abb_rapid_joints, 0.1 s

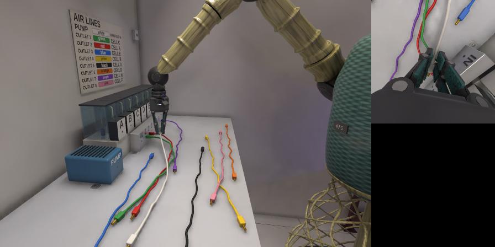R joints 136 0 -4 94 3 -42 73, 806 -260 84, 0 0 -100, 98 19 0, 13. Torso joints 528. Base. Camera 689 629 379, 0 -96 -29, -100 0 1
MoveAbsJ [136.1,0.3,-3.8,93.8,3.4,-42.4,73.4], vmax, fine, tool0;
g_MoveTo 12.9;
Set_torso [528.2];
Set_base [0.0,0.0,0.0];

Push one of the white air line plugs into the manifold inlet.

MoveAbsJ [135.7,2.8,-0.4,92.9,-2.7,-42.8,64.1], vmax, fine, tool0;
g_MoveTo 0.0;
Set_base [0.1,0.0,0.0];
